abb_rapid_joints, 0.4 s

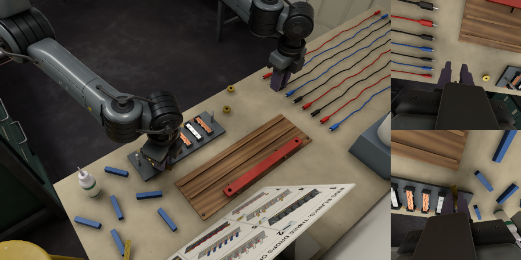R joints 8 2 -26 76 -56 -87 46, 365 -72 60, -8 -8 -99, 57 -82 2, 11. L joints -16 -3 10 106 37 -90 -38, 309 340 105, 0 0 -100, 15 -99 0, 22. Torso joints 757. Base. Camera 747 -177 710, -53 28 -80, 47 88 0
T_ROB_R: MoveAbsJ [8.2,1.8,-25.5,75.5,-56.0,-86.5,46.1], vmax, fine, tool0;
T_ROB_R: g_MoveTo 10.9;
T_ROB_L: MoveAbsJ [-16.0,-3.0,9.6,106.1,36.5,-89.7,-38.1], vmax, fine, tool0;
T_ROB_L: g_MoveTo 21.9;
Set_torso [757.0];
Set_base [0.0,0.0,0.0];

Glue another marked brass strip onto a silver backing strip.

T_ROB_R: MoveAbsJ [-1.0,-2.6,-20.6,82.0,-47.9,-91.2,57.2], vmax, fine, tool0;
T_ROB_R: g_MoveTo 0.0;
Set_base [-0.2,0.2,0.0];
